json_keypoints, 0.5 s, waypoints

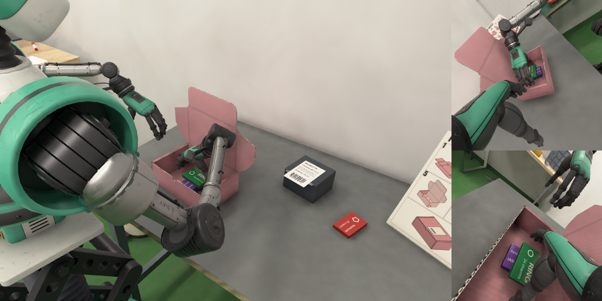R 442 13 821, 0 1 -100, 1 100 1, 96, tips 15 -26 115, 21 119 116, 3 119 117, -13 120 113, -28 116 93. L 409 217 918, -1 -1 -100, -35 94 -1, 96, tips 15 11 123, 21 -104 125, 4 -105 125, -13 -105 121, -28 -103 103. Base. Camera -119 -643 1510, 61 56 -56, 68 -73 0
{"right": {"points": [442.5, 11.7, 941.3, 441.7, -45.2, 820.8, 442.8, 70.7, 821.8], "thumb": [14.8, -25.9, 115.1], "index": [21.1, 119.0, 115.6], "middle": [3.5, 119.5, 117.4], "ring": [-12.8, 120.3, 113.4], "little": [-28.0, 115.8, 93.4]}, "left": {"points": [409.5, 217.9, 1037.8, 388.5, 271.2, 917.4, 428.9, 162.5, 918.1], "thumb": [15.1, 10.8, 123.5], "index": [21.2, -104.3, 124.6], "middle": [4.1, -104.8, 125.5], "ring": [-12.7, -105.2, 121.4], "little": [-28.3, -103.4, 102.8]}, "base": [0.0, 0.0, 0.000]}

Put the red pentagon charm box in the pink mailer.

{"right": {"points": [442.5, 3.6, 993.0, 440.1, -52.4, 872.0, 444.3, 63.5, 874.0], "thumb": [14.7, -26.1, 115.0], "index": [21.0, 119.1, 115.5], "middle": [3.6, 119.5, 117.4], "ring": [-12.7, 120.6, 112.7], "little": [-28.8, 116.9, 92.2]}, "left": {"points": [409.3, 217.7, 1037.7, 388.3, 271.1, 917.4, 428.7, 162.3, 918.1], "thumb": [15.1, 10.0, 123.5], "index": [21.2, -104.0, 124.6], "middle": [4.1, -105.1, 125.4], "ring": [-12.6, -105.3, 121.2], "little": [-27.6, -103.3, 102.9]}, "base": [0.2, 0.0, 0.000]}
